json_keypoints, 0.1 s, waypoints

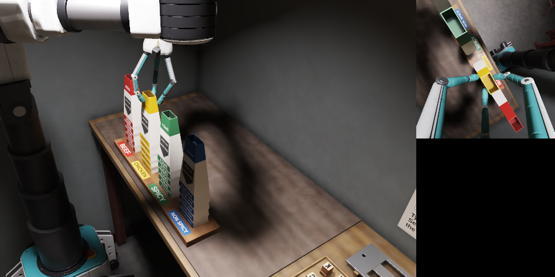R 355 -158 1086, -17 1 -98, -48 87 9, 37, tips 0 -25 199, 23 14 199, -21 10 199. Base. Camera -37 -1039 1616, 46 67 -58, 84 -55 3
{"arm": {"points": [376.0, -158.9, 1204.4, 369.0, -183.1, 1083.6, 341.3, -133.2, 1088.8], "thumb": [0.0, -24.9, 199.4], "index": [23.0, 13.9, 199.4], "middle": [-20.8, 10.5, 198.9]}, "base": [0.0, 0.0, 0.000]}

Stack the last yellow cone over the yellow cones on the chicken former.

{"arm": {"points": [375.9, -159.2, 1206.9, 385.9, -214.1, 1083.0, 324.2, -102.8, 1094.5], "thumb": [0.0, -60.4, 200.0], "index": [52.0, 30.0, 199.5], "middle": [-52.8, 30.5, 199.6]}}
